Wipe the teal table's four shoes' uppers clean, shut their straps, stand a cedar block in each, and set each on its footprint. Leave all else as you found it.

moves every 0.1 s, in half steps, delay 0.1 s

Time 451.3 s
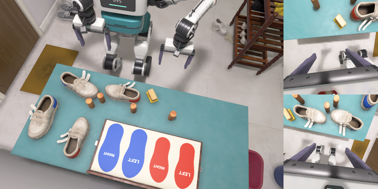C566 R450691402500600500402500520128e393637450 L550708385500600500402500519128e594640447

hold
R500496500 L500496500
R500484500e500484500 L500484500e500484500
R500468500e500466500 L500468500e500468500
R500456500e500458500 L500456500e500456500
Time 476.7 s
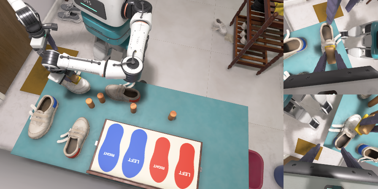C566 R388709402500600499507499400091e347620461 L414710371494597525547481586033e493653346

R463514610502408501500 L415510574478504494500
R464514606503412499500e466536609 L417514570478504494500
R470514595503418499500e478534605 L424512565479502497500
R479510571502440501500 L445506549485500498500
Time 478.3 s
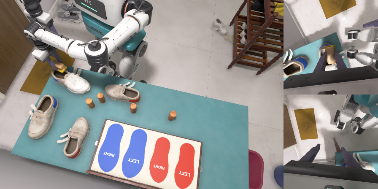C566 R378713437500600500589500454091e335632497 L391720392499600500548501588033e459650361

L554506473e548494460
L518506489
L450508527
L484508512
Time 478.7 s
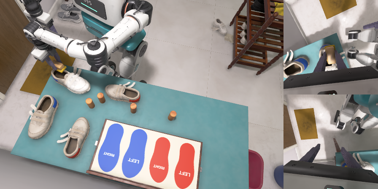C566 R378713437500600500589500454091e335632497 L390720392498600500548501588033e459649362

L553506475
L520506488
L450508527e451506543
L484508512e482496515
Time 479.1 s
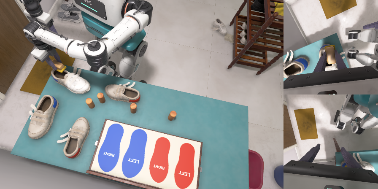C566 R378713436500600500589500454091e335632497 L390720392498600500548501588033e459650361

L553506475
L520506488
L451508525
L484508512
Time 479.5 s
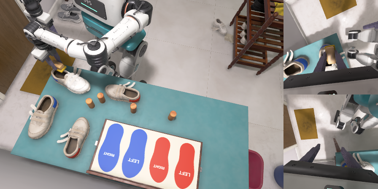C566 R378713436500600500589500454091e335632498 L390720392498600500548501588033e459649362

L558504466e555496455
L558492438e559492453
L509486443e522494485
L475498451e493502505
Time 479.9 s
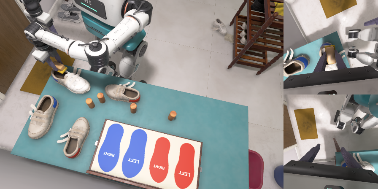C566 R378713437500600500589500454091e335632497 L394719388498600500548501588033e463649359

L463514459e478510515
L433516497e446512543
L416510531e421508568
L481508510e480502516
